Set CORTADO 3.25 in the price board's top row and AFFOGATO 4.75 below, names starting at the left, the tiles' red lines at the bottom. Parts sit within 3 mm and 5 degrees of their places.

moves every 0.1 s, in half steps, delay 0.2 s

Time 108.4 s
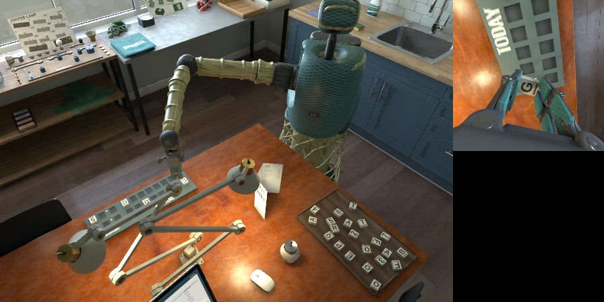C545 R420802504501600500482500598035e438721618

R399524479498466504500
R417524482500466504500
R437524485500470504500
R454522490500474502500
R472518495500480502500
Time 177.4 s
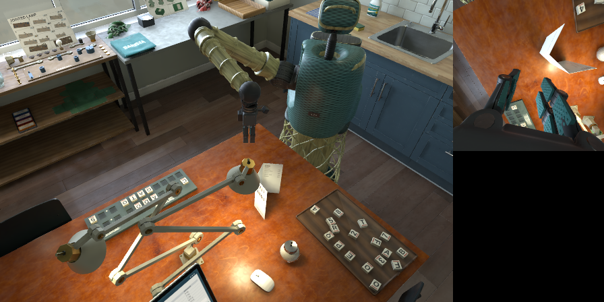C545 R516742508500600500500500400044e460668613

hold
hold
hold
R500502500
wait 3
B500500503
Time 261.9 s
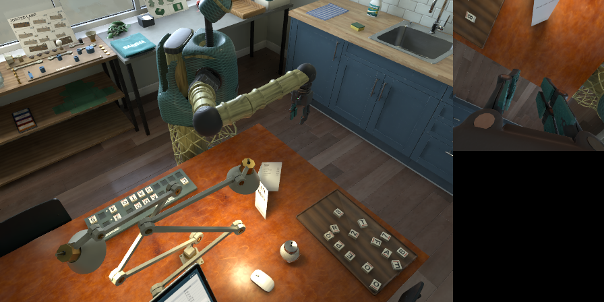C545 R575742539500600500422500562044e474695475

R517516475
R526524459
R535530446
R548538432
R556546421
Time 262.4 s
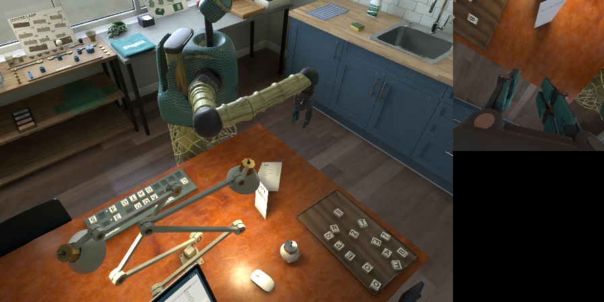C545 R579746531500600500422500562044e475697474

R560550415e524522497
R560550415e528522497
R562550417e532518500
R562550419
R562552417
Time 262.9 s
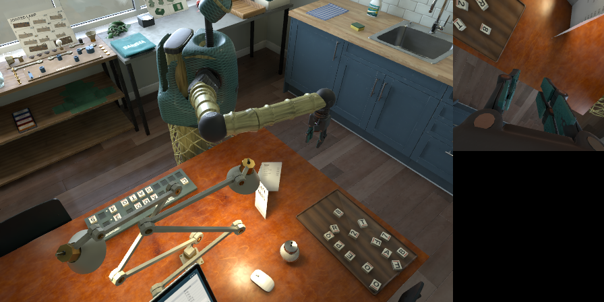C545 R595759509499600501422499562044e482702474

R560552415498502498500
R560550417
R558552417e548518508
R554554415e552524509
R551554412e550528509
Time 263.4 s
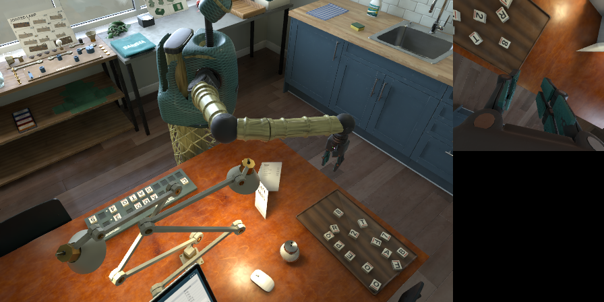C545 R612773485499600501422499563044e495706476

R549554410e552528511
R543554410496500498500e551528513
R539556410e551532515
R533558408e553540515
R527560407e555546515
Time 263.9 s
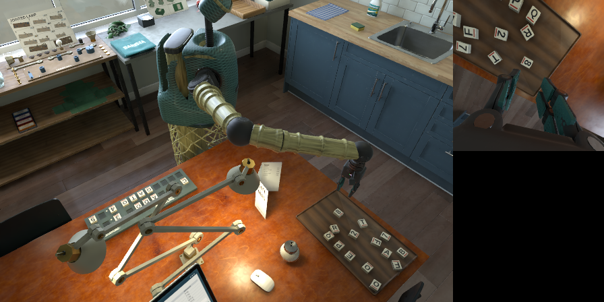C545 R625789460499600501422499563044e510714479

R523560411e557550517
R516558423
R511552438
R508542456
R507532472
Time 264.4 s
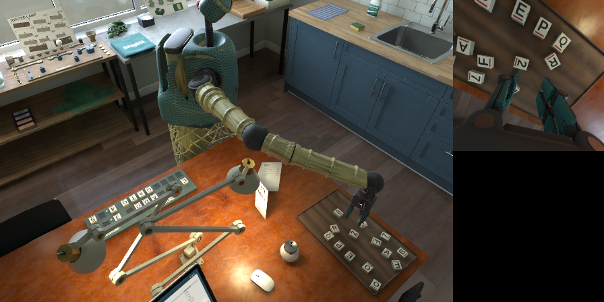C545 R631806436499600501422499563044e525727485

R505522486
R502514496
R500506500
R500502502
hold
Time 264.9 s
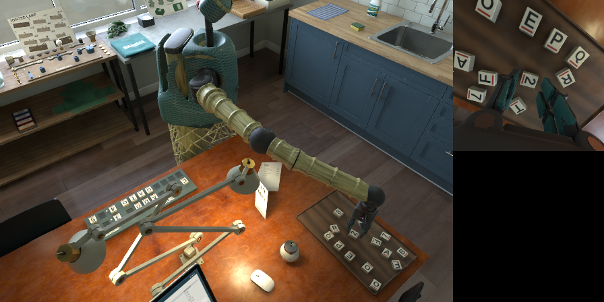C545 R632813430500600500422500563044e529732487

hold
hold
R498508502
R496518502
R496522502
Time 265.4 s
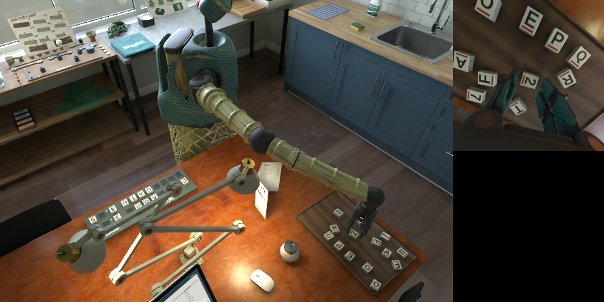C545 R632814430500600500422500563044e529732487

R498520502
R500516502
R500512502
R498508500
R498506500
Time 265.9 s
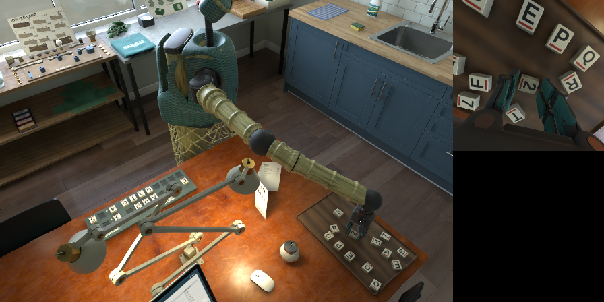C545 R632820431500600500422500563044e529735487

hold
hold
hold
R500498502500500500478
hold
hold
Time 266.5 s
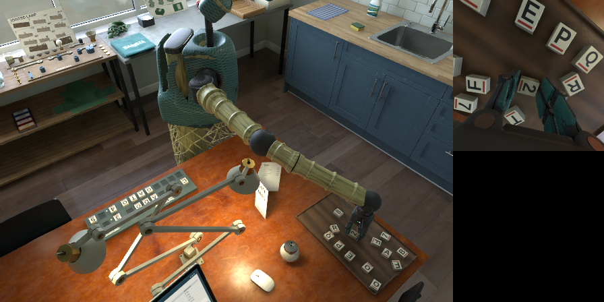C545 R632821430500600500422500563043e529735487

hold
R500492502
R500482502
R500470506500506500500
R499458514500512500500e484482491
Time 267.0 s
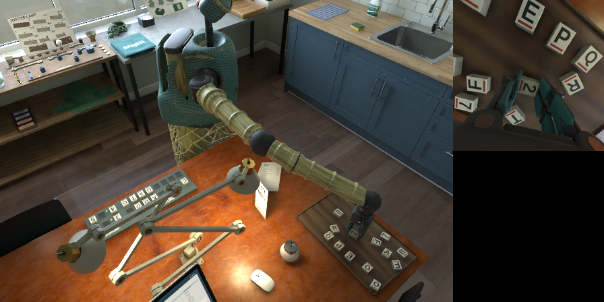C545 R632819430500600500422500563035e529734487

R496452532500520500500
R491450554500528500500
R488446577500532500500
R485446595502534500500
R483446603502534502500e455452486
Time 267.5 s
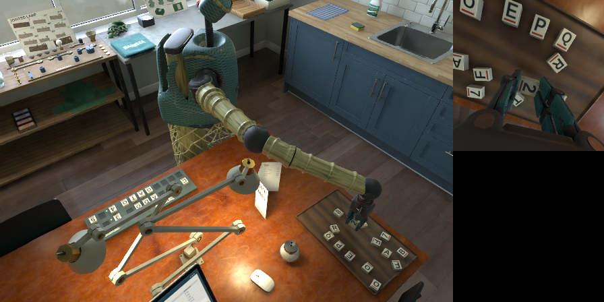C545 R630807442501600499438501578035e519724482

R481450605502534502500e459460488
R481452605502534500500e462462490
R480452607502534500500
R480450607504534502500
R480450607504534502500e480468501
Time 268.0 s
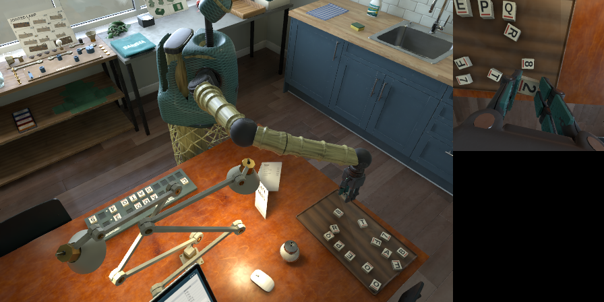C545 R625793470501600499466502594035e507711479

R478450607502534502500
R477450605502534502500
R478446607502534500500e490464507
R476446607502534500500e492468508
R475446603502532502500e495462512
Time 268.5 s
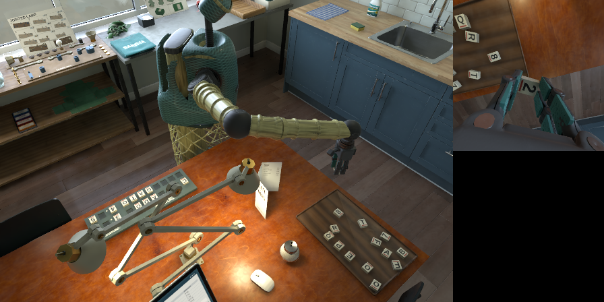C545 R619779499501600499499501600035e502701480

R475446601502532502500e499458516
R475444603502534502500e499460516
R473442603502534502500e501458518
R473442601500534500500e503454522
R473444601500534500500e505454524
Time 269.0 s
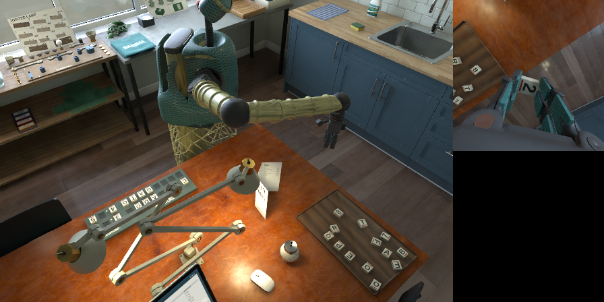C545 R611764527500600500530500595035e501690484

R473444603502534502500e509452528
R475444603502534502500e510450533
R477450595502534500500e510452533
R480456583502534500500e510454533
R485464565502532502500e510460531
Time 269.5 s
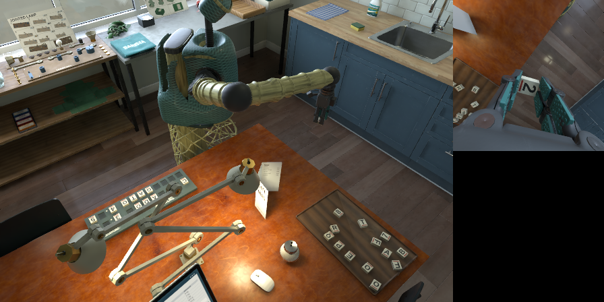C545 R603750554501600499559500580035e502676492

R489472550502528502500e509470524
R494480534500522500500
R497488522500516500500
R497492514
R500494508502502500500
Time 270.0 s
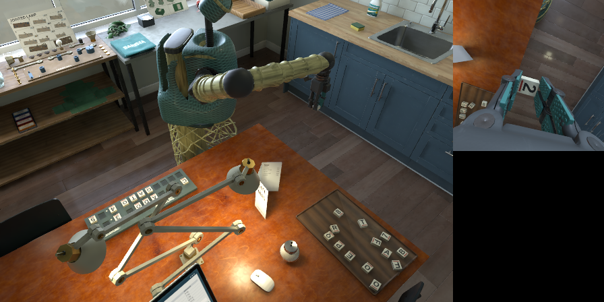C545 R600743566500600499577500564035e504668498

hold
hold
hold
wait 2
R498500500 B500500499
B500500495
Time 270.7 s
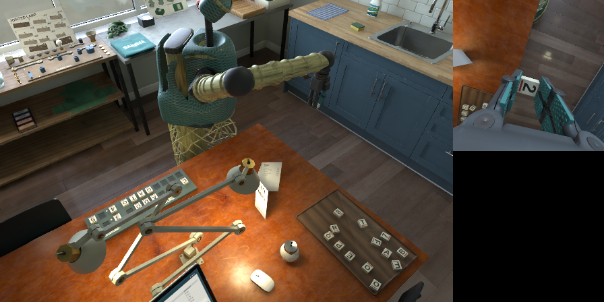C545 R600742567500600500577500563035e504667498

B500500488
B500500480
B500500474
R498498500500502500500 B500500468
B500500462
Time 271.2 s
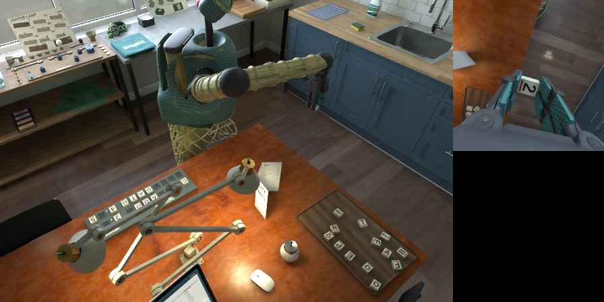C545 R596742560500600500580500560035e495667496

B500500456
R498500500 B500500450
B500500445
B500500441
R500498500 B500500436
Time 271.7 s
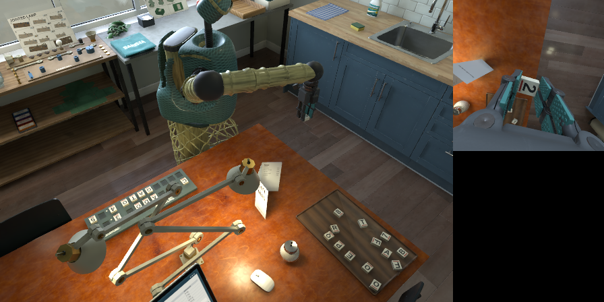C545 R578742538500600500589500545035e466667491

B500500432
B500500429
R498500500498500500500 B500500425
B500500422
B500500420
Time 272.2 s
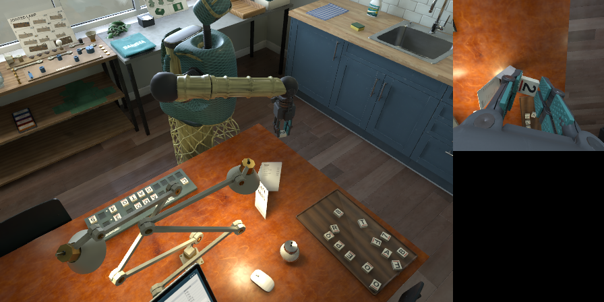C545 R544742510500600500598500520035e422667494

B500500419
B500500418
B500500417
B500500417
B500500418
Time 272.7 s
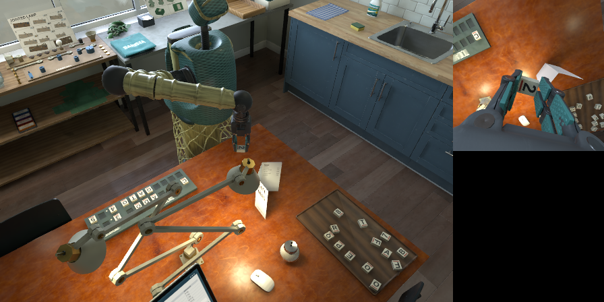C545 R495742490500600500599500489035e374667513

B500500419
B500500420
B500500423
B500500425
B500500428
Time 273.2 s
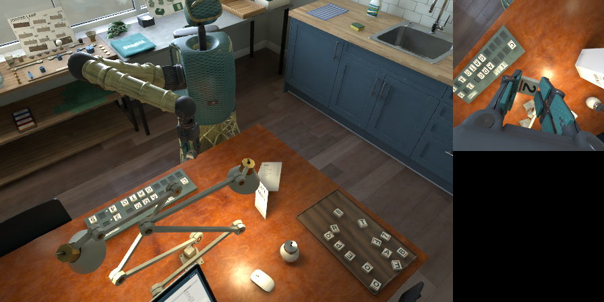C545 R442742485500600500591500459035e335667544

B500500432
B500500436
R504498500 B500500440
B500500445
B500500450
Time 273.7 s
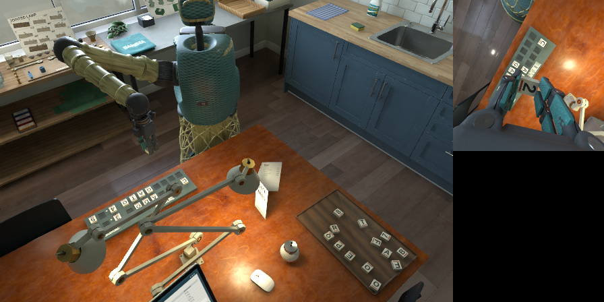C545 R398742495500600500577500436035e311667579

R502500500 B500500456
B500500462
B500500467
R504500498 B500500473
B500500480
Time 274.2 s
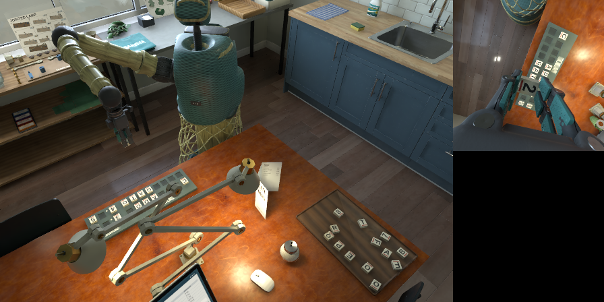C545 R372742507500600500565500424035e300667604

B500500487
R502500498 B500500494
hold
hold
R499512488
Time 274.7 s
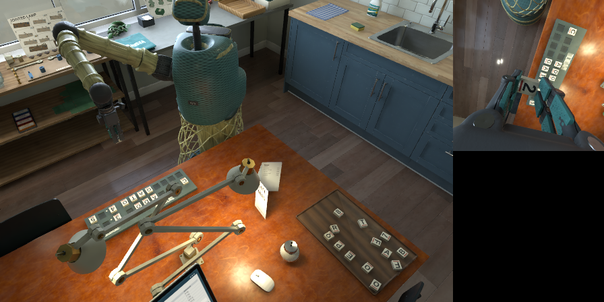C545 R364742512500600500560500420035e299667610

R493526476
R488542459
R487552447e504522456
R483566433e507532442
R478578421e513536433
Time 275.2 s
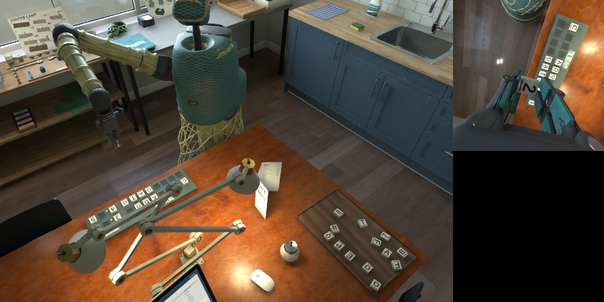C545 R362749505500600501560501420035e300670603

R476584415e516540429
R476584415e518544429
R476582415e520546429
R476582413e522550431
R476582413e526554429
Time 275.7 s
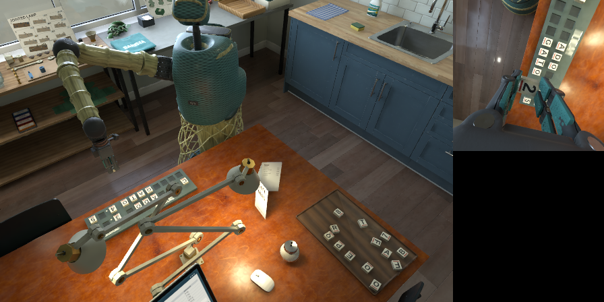C545 R356771483500600501560501420035e305681583

R476582413498502502500e528558431
R476582413e530564431
R478582417
R482574429
R485564443
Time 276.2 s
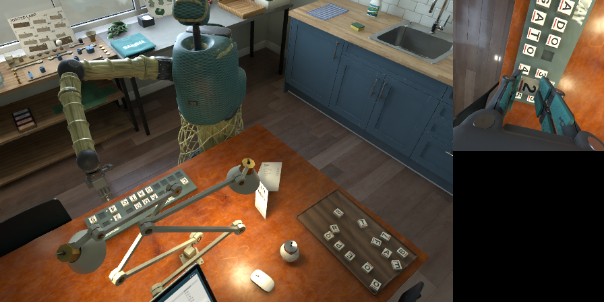C545 R349794459500600502560501420035e313699563

R490554459e516548469
R493544474e507538482
R495532484e507522488
R498520492
R500510498
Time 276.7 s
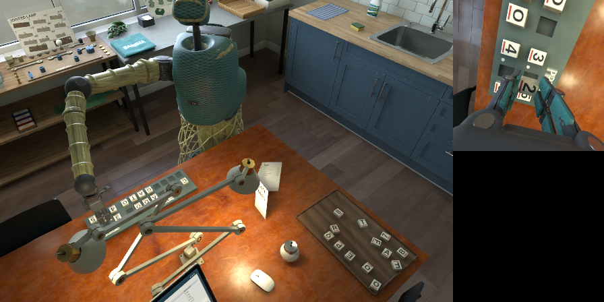C545 R346810446500600501559501420035e318710554

R502506500
R500504500
R500502500
R500500502
hold
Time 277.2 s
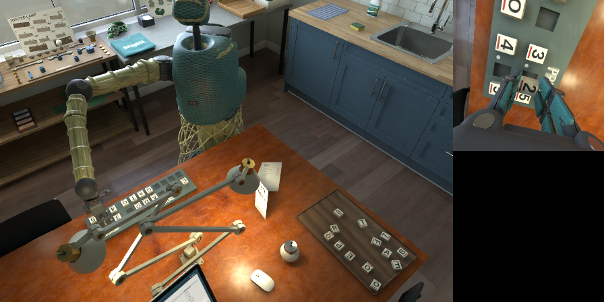C545 R346812445500600500560500420035e319711553

hold
hold
R504508502
R508518504
R506522504
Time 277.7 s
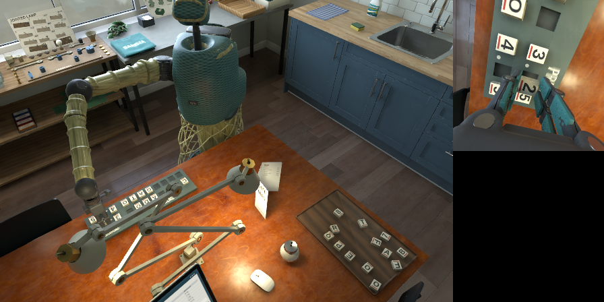C545 R346813446500600500559500420035e319711553

R502518502
R502514500
R502510500
R500508500
R500508500
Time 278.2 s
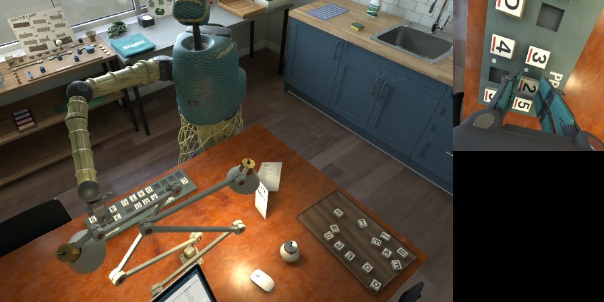C545 R347818446500600500559501420035e319713552

R502506498
hold
R502502500
hold
R502502500500500500510
R502502500500500500508
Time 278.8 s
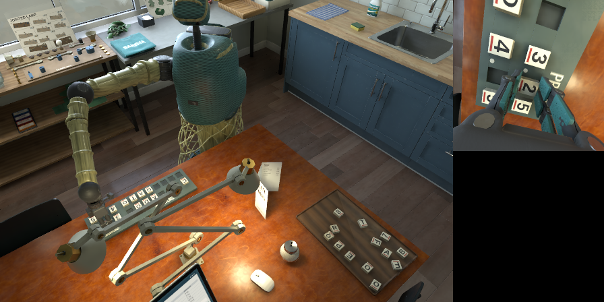C545 R347819446500600500559500420035e319713552

hold
hold
R500496500
R498488502
R500480502500498500500e491494510
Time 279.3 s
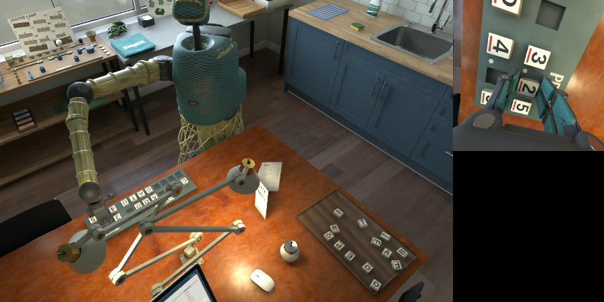C545 R347819446500600500559500420044e319713552

R512468507500488500500
R527462513500474500500
R547458522500460500500
R564460531500450500500e495472514
R580462540500448500500e497474512
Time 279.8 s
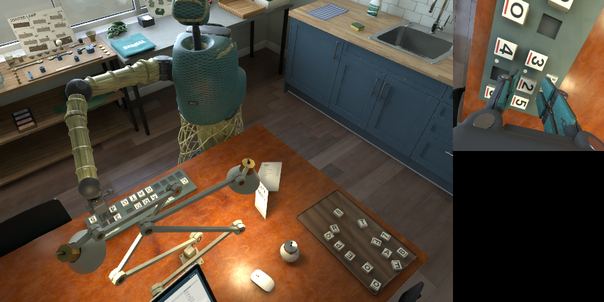C545 R351812448500600500570500429044e318708555

R592466547502448500500e501472510
R598468549502446500500e508472504
R602470551502446498500e510476501
R600472551502446498500e514476499
R600474549502446498500e518478495
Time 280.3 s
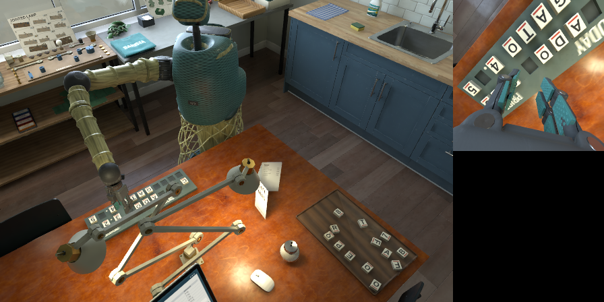C545 R374802461499600499596500473044e319700557

R602474549502446500500e520484491
R602472549502446500500e523486489
R600474549502446498500e525486487
R600474551500448498500e529486485
R602476551500448500500e533488482
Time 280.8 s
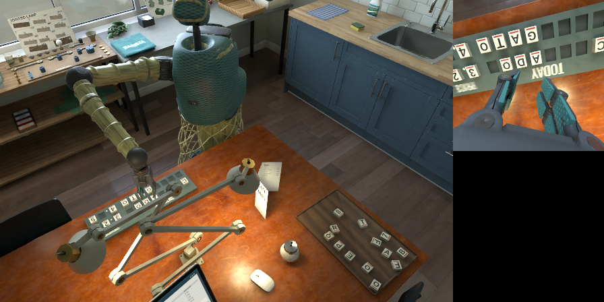C545 R402794475499600500597501525044e325695555

R602480551502446500500e539492478
R602482549502446498500e543492476
R598482549502446498500e543494476
R586482544500446498500e539498478
R574486538500448498500e533504480
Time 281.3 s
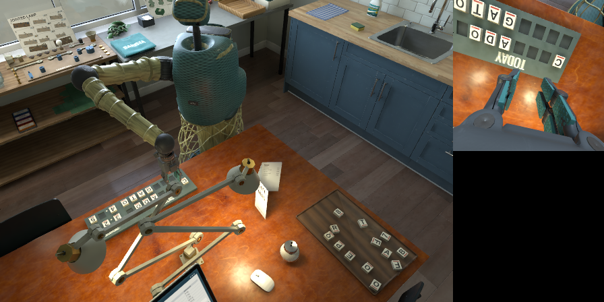C545 R430789489500600500572501570044e336691549

R555490527502452500500e525506483
R539492520502460500500e519506487
R527494513500470498500e510506493
R516496509500480498500e504504496
R508498504e502502498
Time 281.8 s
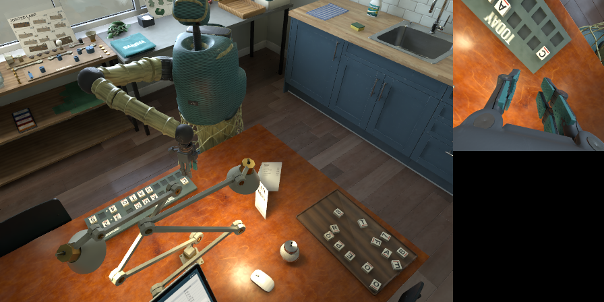C545 R446785497500600500535500594044e343692545

R504498502500498500500e502500498
Re500502500
hold
hold
hold
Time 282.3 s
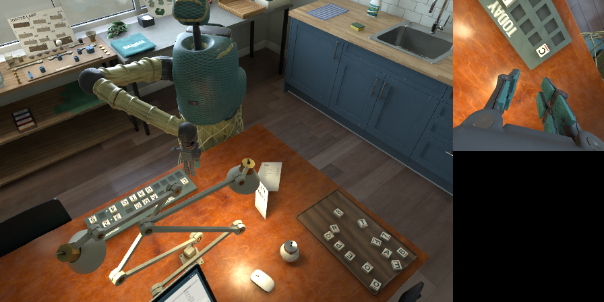C545 R448785498500600500528500596044e343693545

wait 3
R498502500
hold
R500500500
hold
hold
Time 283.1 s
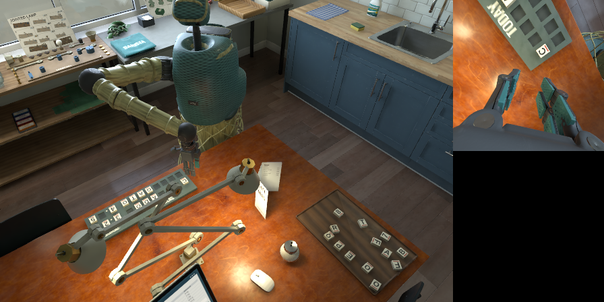C545 R447785498500600500528500596044e343693545

R502500500 B499500498
B497500495
B494500491
B491500487
B488500482
B485500477
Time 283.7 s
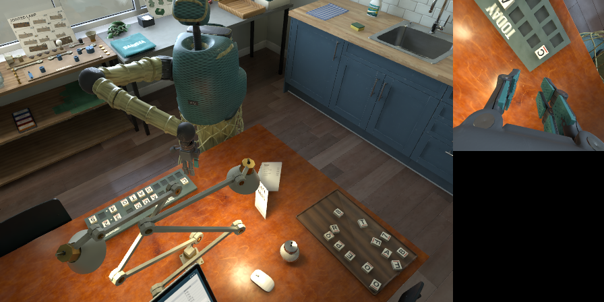C545 R445785500500600500530500595044e341693550

R500498502 B482500472
B478501468
B475501464
R498498502 B473501461
B470501456
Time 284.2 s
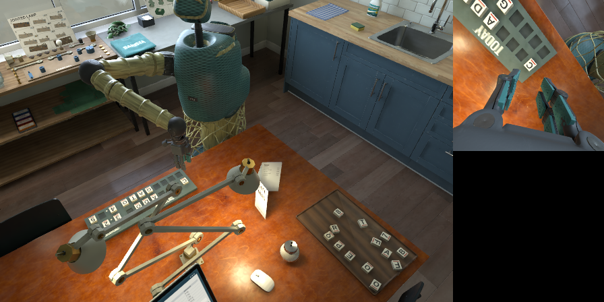C545 R432785511500600500540500592044e334693574

R500500500 B467501452
B465502448
B462502444
B459502442
B458502438
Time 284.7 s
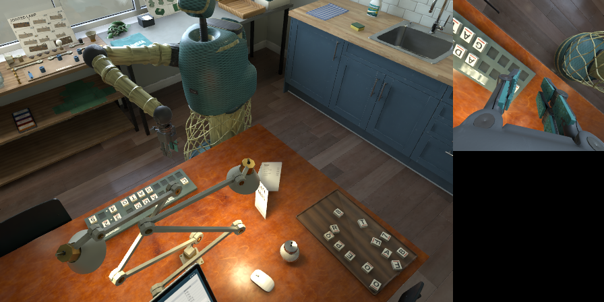C545 R412785535500600500556500583044e327692616

B456503435
R500500500500502500500 B453503432
R500498502 B451503430
B450504427
B449504425
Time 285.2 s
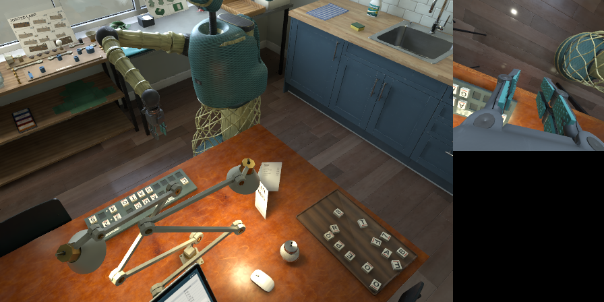C545 R394785572500600500576500566044e332692673

B447504425
B446504422
B445504420
R500500500 B444505419
B443505417
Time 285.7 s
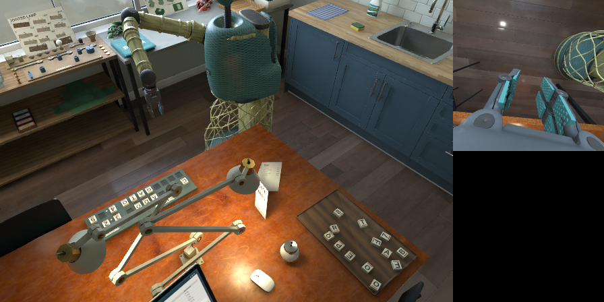C545 R385785620500600500592500540044e356692736

B443505418
B443505418
B442505417
B442505417
B442505417
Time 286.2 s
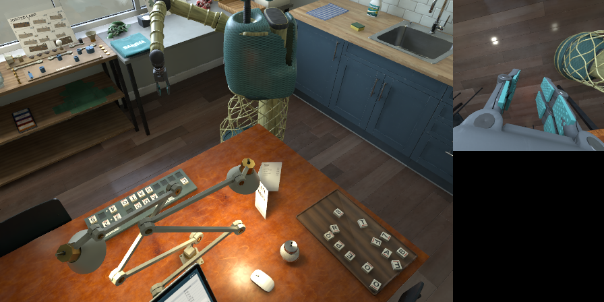C545 R391785674500600500600500508044e402692793

B443505418
B444505418
B444505419
B445505421
B446505423
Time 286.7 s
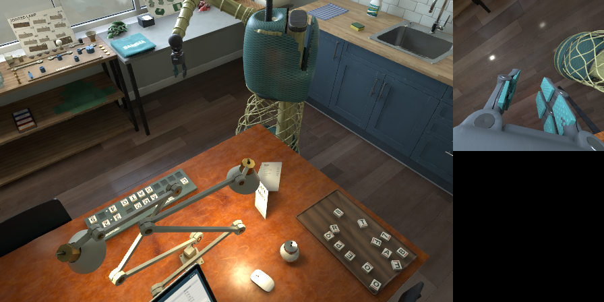C545 R415785723500600500597500476044e464692832

B447504425
B449504428
B450504429
B451504431
B454504435
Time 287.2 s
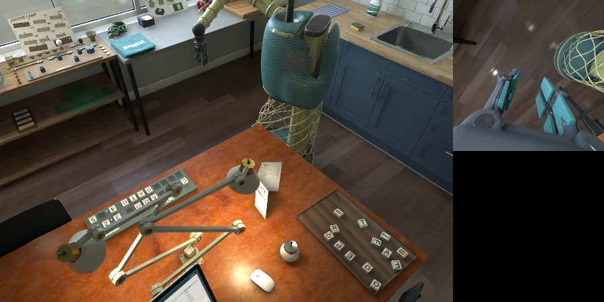C545 R450785758500600500585500448044e529692848

B456503439
R498500498 B457503442
R498500496 B460503444
B462503449
B464502453
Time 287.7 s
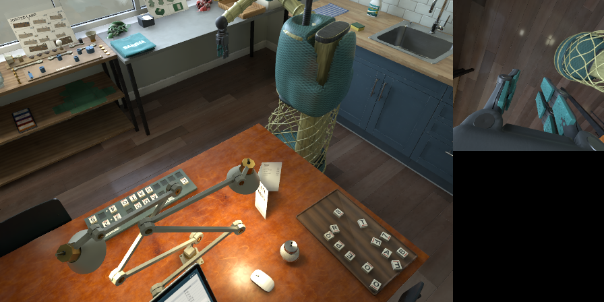C545 R488785780500600500569500427044e585692846

B467502457
R498500498 B470502460
B473501465
B476501470
B478501473
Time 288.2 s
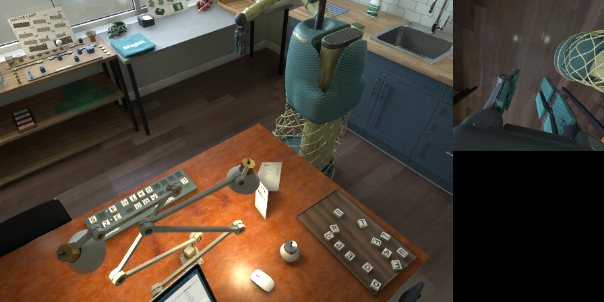C545 R519785789500600500553500415044e625692836

B481501477
B484501481
B487500484
R496500498500498500500 B490500488
B494500490
